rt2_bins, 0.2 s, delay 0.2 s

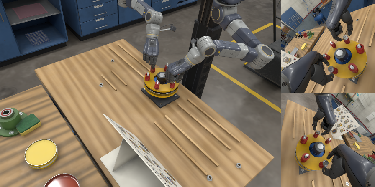R 469 137 158, 0 0 -100, 65 76 0, 18, tips 15 24 124, 15 69 125, 6 43 74, -10 40 66, -21 39 60. L 468 292 157, 0 0 -100, -83 57 0, 17, tips 15 -24 124, 15 -69 125, 7 -43 74, -10 -40 66, -22 -39 59. Base. Camera 1129 872 896, -45 -56 -70, -80 59 4

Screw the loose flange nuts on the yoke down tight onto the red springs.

0 128 128 128 128 128 128 209 128 128 128 128 128 128 128 128 128 128 128 128 128 128 128 128 128 128 128 128 128 231 128 127 128 128 129 128 128 128 128 128 128 128 128 128 128 128 128 128
